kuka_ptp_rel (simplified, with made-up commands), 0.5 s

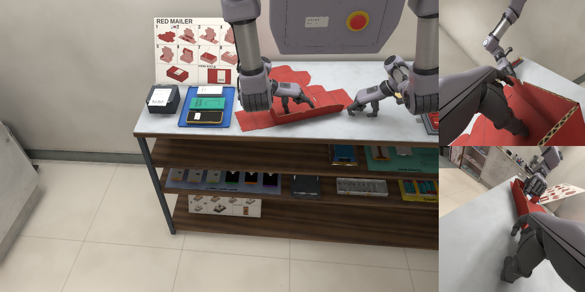R joints -13 12 91 56 -78 -95, 280 -214 1, 1 11 -99, 8 99 11, 29, tips 15 16 109, 24 76 110, 5 43 75, -11 40 67, -27 38 60. L joints -11 -7 90 57 -85 -100, 274 24 41, 0 -45 -89, -1 89 -45, 61, tips 15 6 124, 25 -97 126, 5 -43 75, -11 -40 66, -27 -38 60. Torso joints 673. Base. Camera -864 128 987, 69 15 -71, 12 -99 -9

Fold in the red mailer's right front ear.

R: PTP_REL {A1 -0.61, A2 1.83, A3 1.60, A4 5.65, A5 -0.67, A6 0.00}
R: GRIP(28.4)
R: SET_thumb({thumb_x -0.1, thumb_y 0.0, thumb_z 0.9})
L: PTP_REL {A1 0.03, A2 0.28, A3 0.00, A4 0.19, A5 -0.01, A6 0.01}
L: GRIP(43.2)
